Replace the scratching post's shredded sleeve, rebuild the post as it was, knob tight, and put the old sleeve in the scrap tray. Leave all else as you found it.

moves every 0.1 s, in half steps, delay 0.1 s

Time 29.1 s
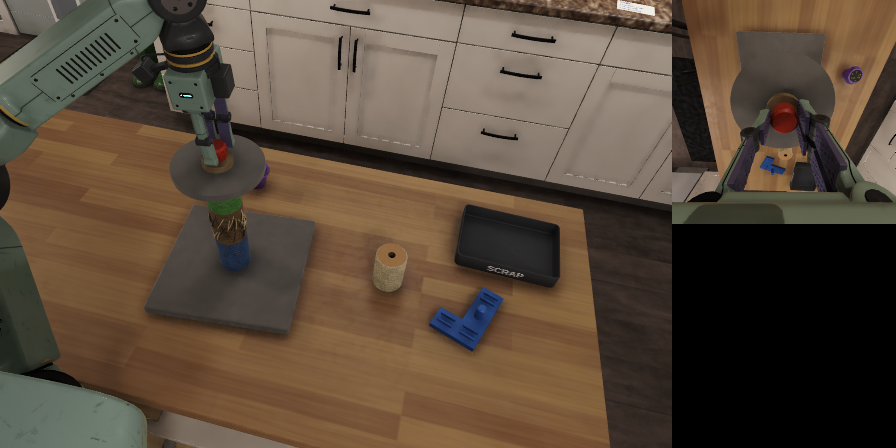C548 R457622403505600503503497600033e386607363

hold
hold
R502500500500500500500
hold
R500500500500508500509
R500500500502548500500
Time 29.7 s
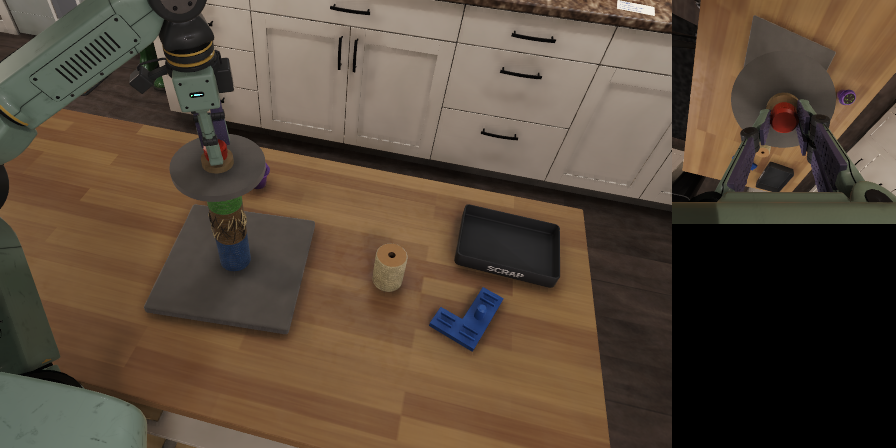C548 R457622403505600503482498598033e386606362

R500500500506592501500e501514513
R500500500507616504500e501506506
R498500500507622504500e500500500
R500500500505624503500e500500500
R500500502505624503500e500500500
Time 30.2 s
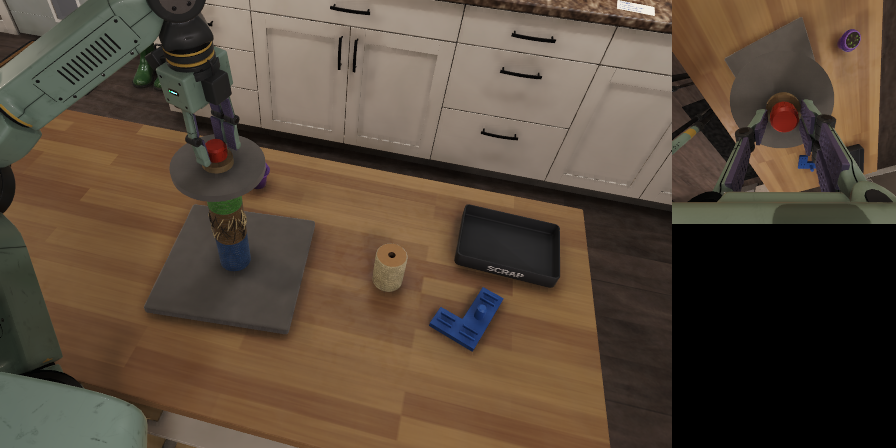C548 R457622403505600503565494576042e386609364

R500500500507622504500e500498500
R500502500507622504500e499500498
R500500500507622504500e500500498
R500500500507624504500e500500500
R500500500505622503500e500500500
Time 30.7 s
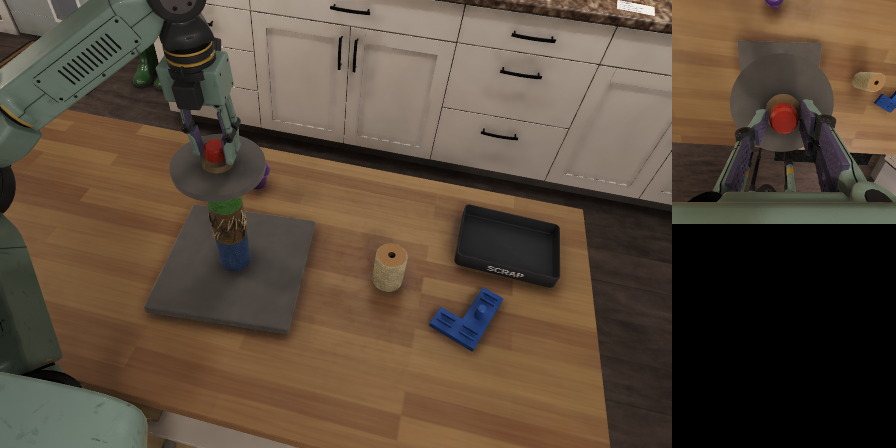C548 R457622403505600503597496475042e387609364

R500500500505624503500e500500500
R500500502505622503500e500500500
R500500500508624502500e498500500
R500500500508622502500e498500500
R500500500507622504500e500500500
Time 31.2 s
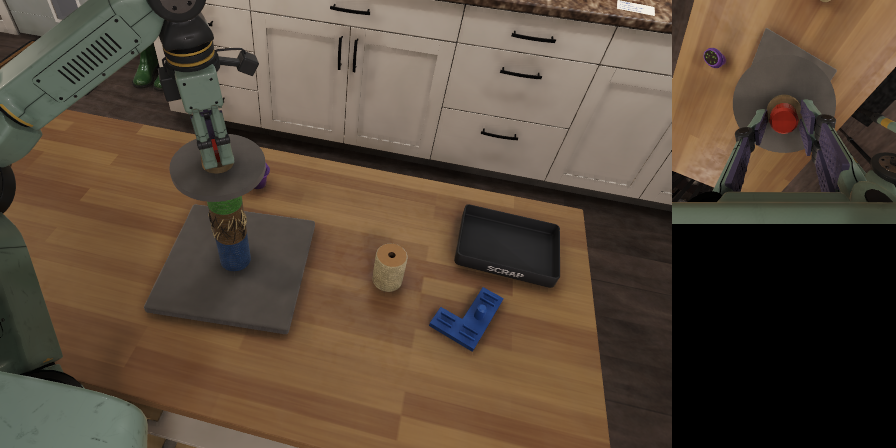C548 R457622403505600503531501405042e386609364

R502500500507622504500e502498500
R502500500505624503500e502500500
R500500500505622503500e500500500
R500500500507620504500e500500500
R500500500507624504500e498500500
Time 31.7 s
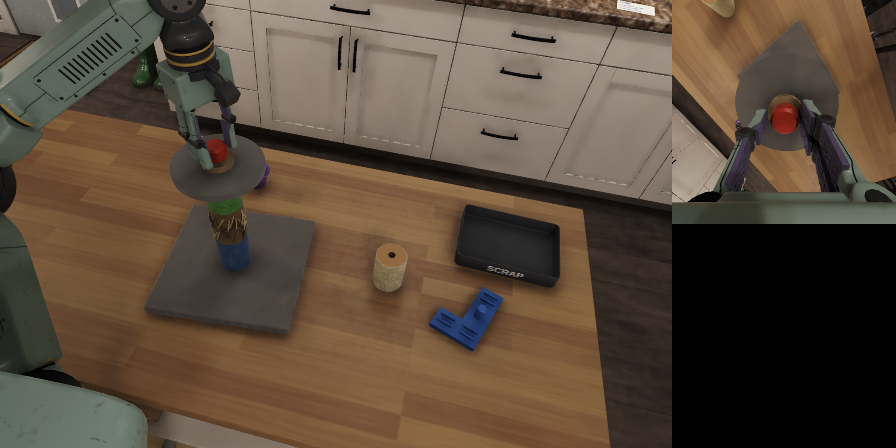C548 R457622403505600503421506439042e387609364

R500500500507624504500e500498498
R500500500505622503500e500500498
R500500498507624504496e500500500
R500500498507622504500e500500500
R500500500505616503500e498500500
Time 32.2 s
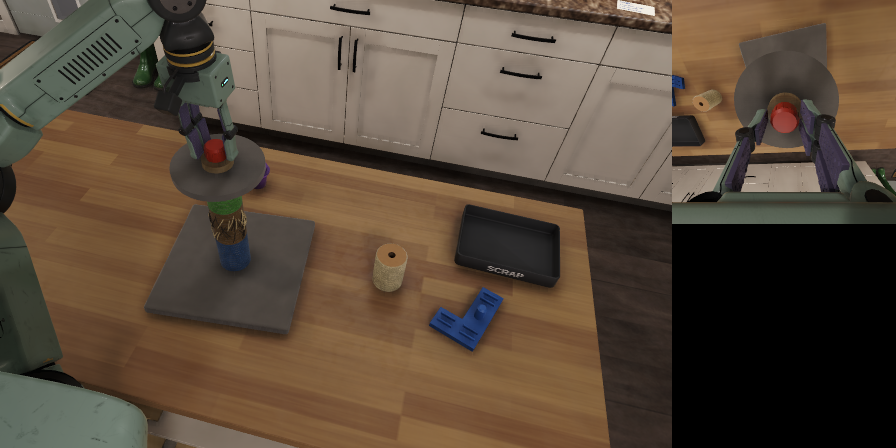C548 R458622403505600503411503545039e387609364

R498500500503572503500
R500500500502526500500
hold
hold
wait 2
R500500500496452499493e500492492
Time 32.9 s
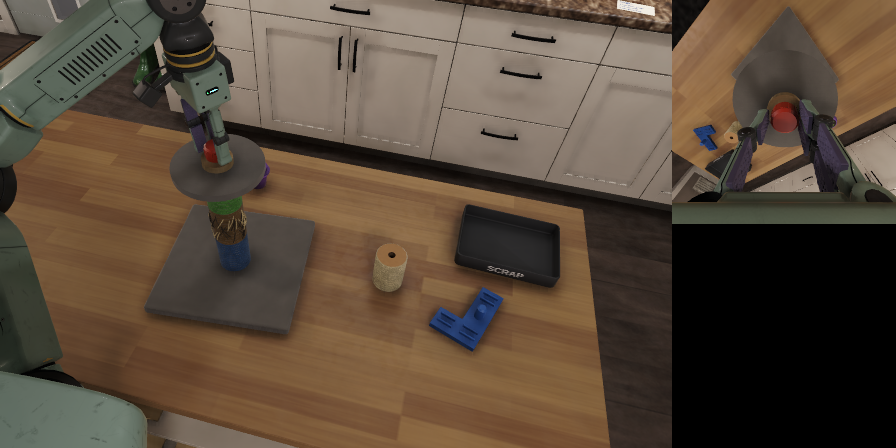C548 R457622403505600503438501579038e386609365

R500500500495404497500e497486485
R500500500495378497500e498490489
R500498500495378497500e499496498
R500498500493378496500e500498500
R500498500493380494500e500500500
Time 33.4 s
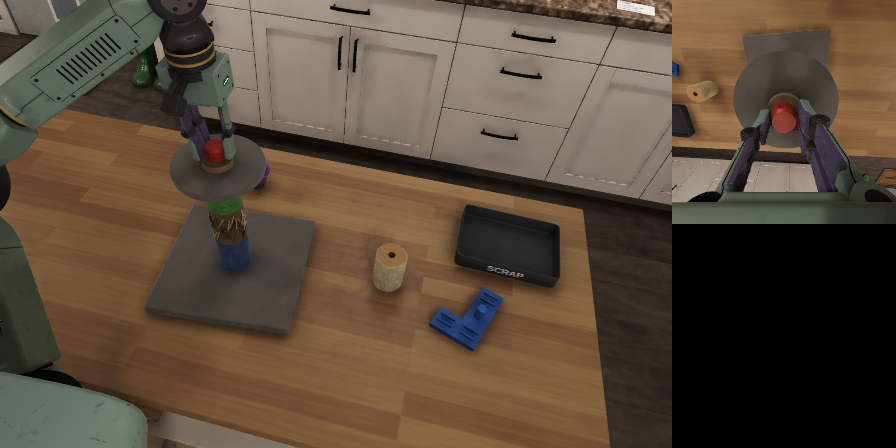C548 R457623403505600503401504512033e386607363

R500498500493376494500e500502500
R500498498493376496500e500502502
R500498498493378496500e500500502
R502498500493378494500e500500500
R500498500495380495500e500502500
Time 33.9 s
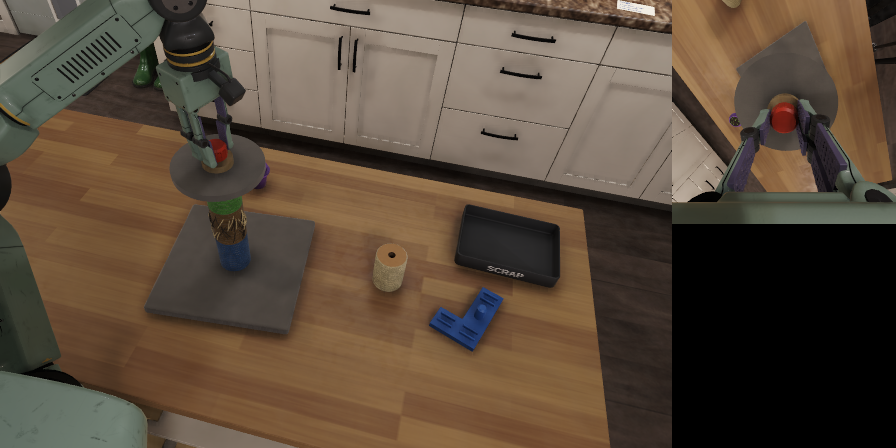C548 R457622403505600503446505416033e386607363

R500500500495378497500e500500500
R500500500493376496500e500498500
R502500500493378496500e500500500
R502500500493380496500e500502500
R502498500493378496500e500502500
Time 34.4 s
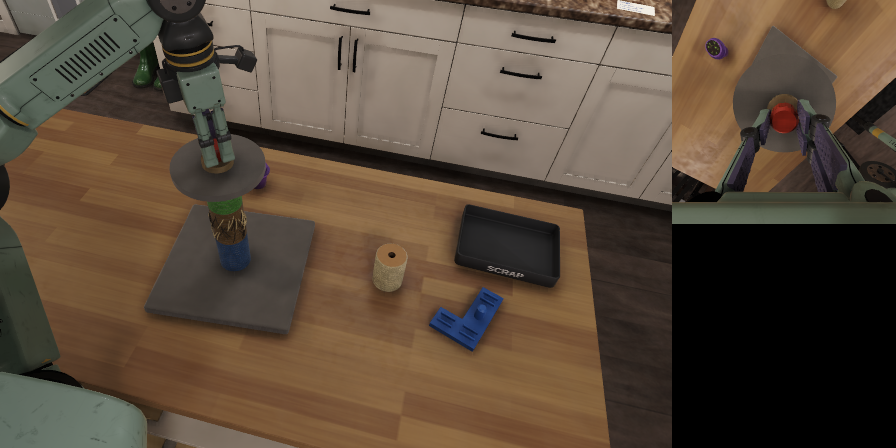C548 R457622403505600503552500414033e386607363

R500500500493376496500e500502502
R500500500493378496500e498502501
R500500498493378494500e498502500
R500500498493378494500e498502500
R500500498493376496500e500502500
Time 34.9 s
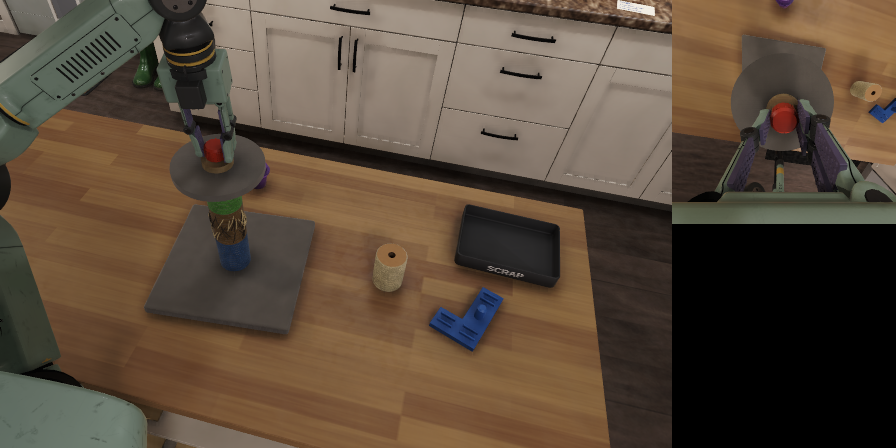C548 R457622403505600503600495508034e386607363

R502500500493378496500e500500502
R502500500495378497500e500502502
R500500500495376497500e498502500
R500500500493380496500e500502500
R500500500493386496500e500500500
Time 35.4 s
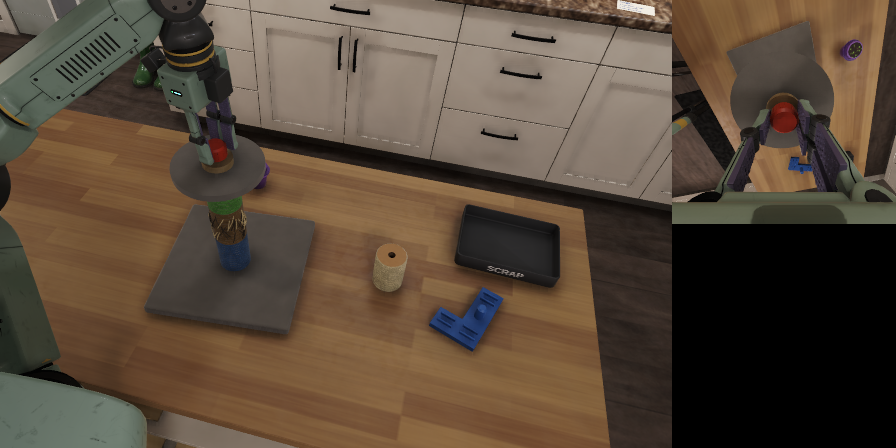C548 R457622403505600503535495593033e386607363

R500500500497426497500
R500500500498472500500
hold
hold
R500500500504550501509
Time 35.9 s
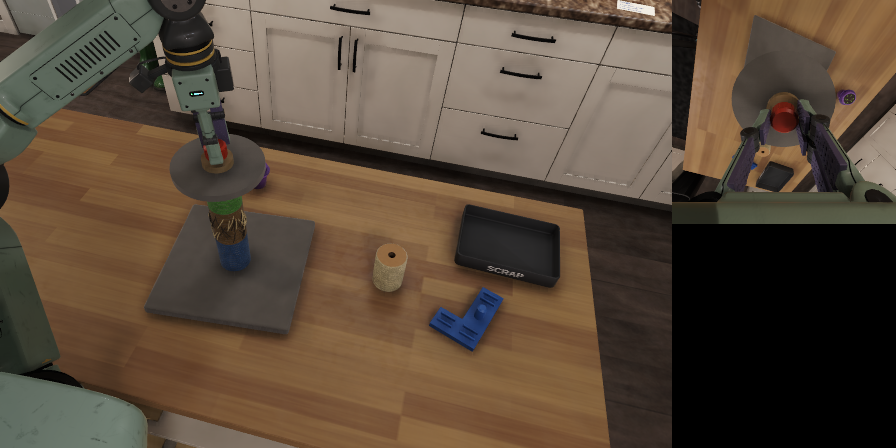C548 R457622403505600502481499598033e386606362

R500500500506598501500e501518515
R500500500508620502500e501506506
R500500500507620504500e498500500
R500500500507622504500e500500500
R500502500507622504500e500500500
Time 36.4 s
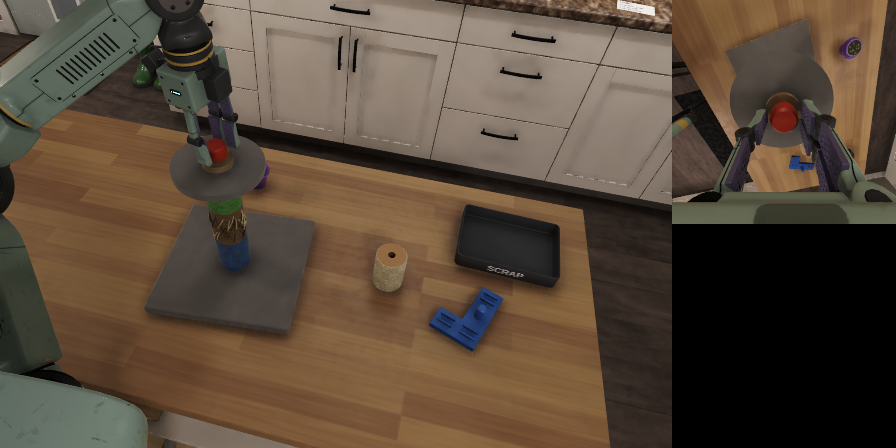C548 R457622403506600503556494583042e386608364

R498500500507624504500e500500500
R498498500507620504500e500500500
R500500500507622504500e500500500
R501502502507622504500e500498500
R500500502507624504500e500498500
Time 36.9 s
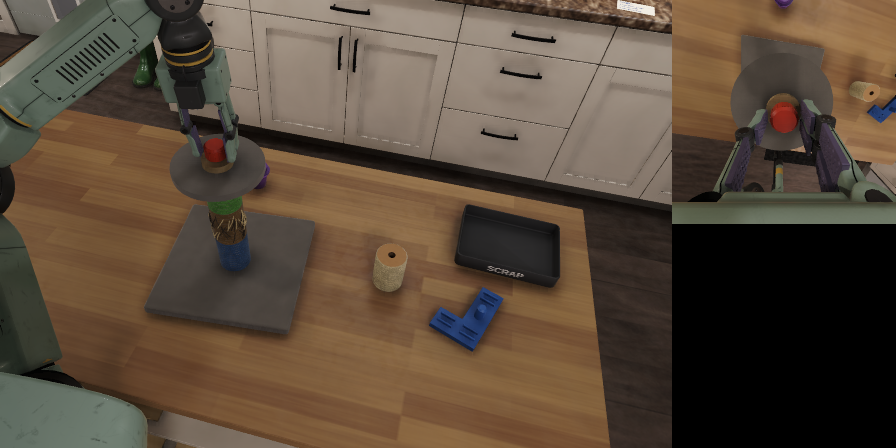C548 R457622403506600503599495486042e386609364

R500500500507622504500e500500500
R500500500505622503500e502500500
R500500500507624504500e502500500
R500500500507622504500e500500500
R500500500507622504500e500500500
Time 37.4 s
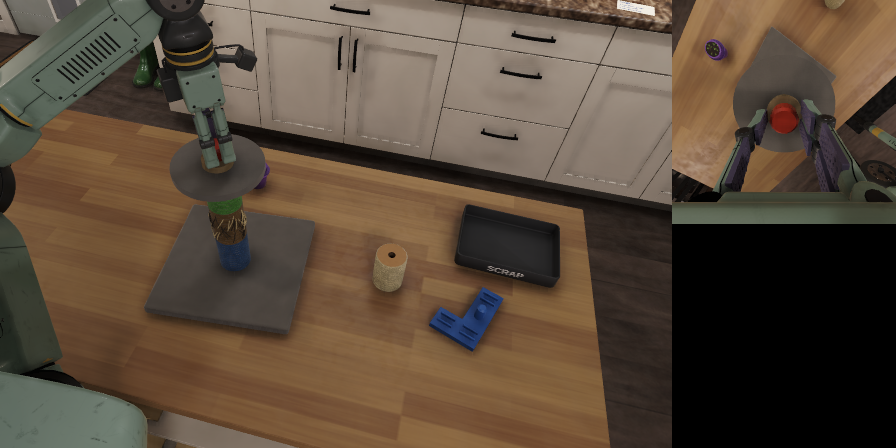C548 R457622403506600503530501405042e386609364

R502500500507622504500e500498500
R502500500507622504500e500500500
R500500500505620503500e500500500
R500500500505622503500e500500500
R500500500507624504500e500500498
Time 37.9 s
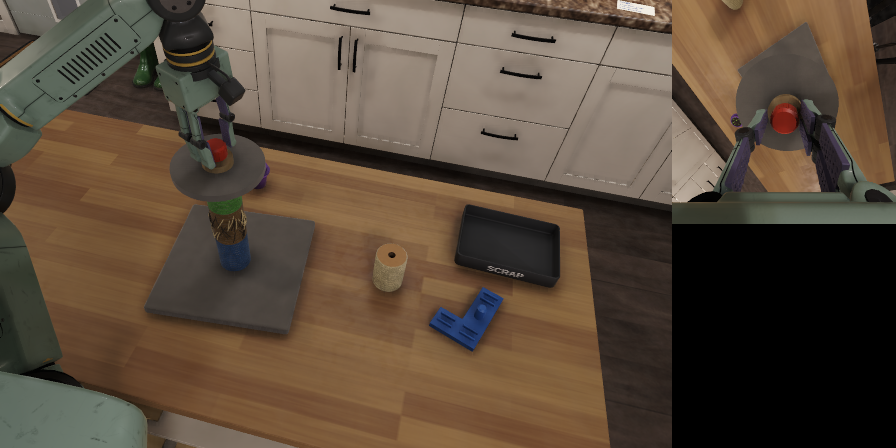C548 R457622403506600503429506430042e386609364

R500500498507624504500e500500498
R500500498507622504500e500500500
R500500500507622504496e500498500
R500500500507624504500e500500500
R498500500507616504500e500500500
